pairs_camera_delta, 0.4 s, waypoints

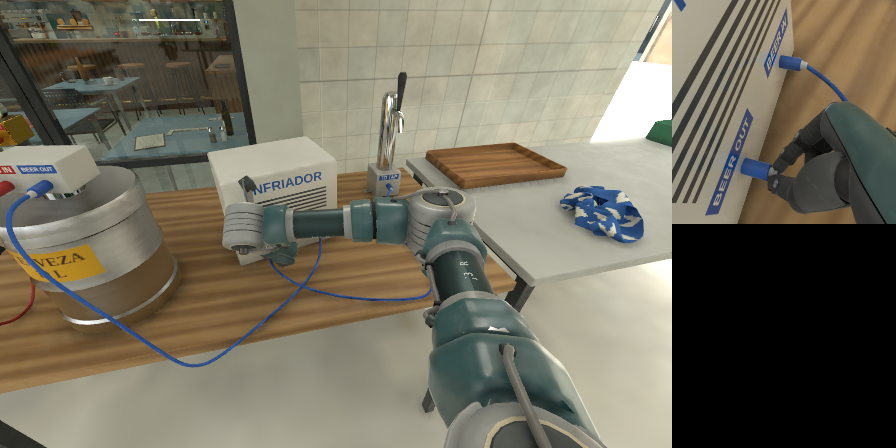R -162 67 699, -48 38 79, 85 1 52, 0, tips 15 39 125, 16 56 126, 7 45 63, -10 43 56, -22 42 51. Base. Head -44 36. Camera 522, 0 -81 -59

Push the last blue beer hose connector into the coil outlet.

position x=+0 y=+0 z=+0 rotation rx=+0.0 ry=-0.1 rz=-0.1 grip=+16 thumb thumb_x=+0 thumb_y=-13 thumb_z=+0 index index_x=-2 index_y=+12 index_z=-1 middle middle_x=+0 middle_y=-2 middle_z=+10 ring ring_x=+0 ring_y=-2 ring_z=+6 little little_x=+1 little_y=-2 little_z=+8
